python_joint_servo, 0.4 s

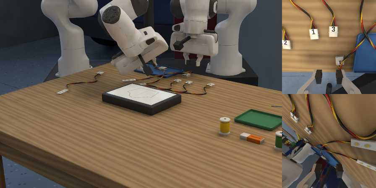R joints 3 33 27 102 24 66 4, 551 -2 63, -49 42 -77, 4 -86 -50, 29. L joints 17 2 7 146 2 23 -20, 502 163 60, 12 -8 -99, -67 -74 -3, 28. Camera 2221 7 520, -95 -2 -32, -1 100 -3
right.servo_j([0.046, 0.584, 0.476, 1.783, 0.426, 1.145, 0.064])
right.gripper.move(0.029)
left.servo_j([0.288, 0.039, 0.130, 2.549, 0.037, 0.409, -0.354])
left.gripper.move(0.028)

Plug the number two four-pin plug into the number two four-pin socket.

right.servo_j([-0.103, 0.465, 0.562, 1.967, 0.346, 1.101, -0.610])
left.servo_j([0.295, 0.201, 0.098, 2.238, -0.146, 0.832, -0.272])
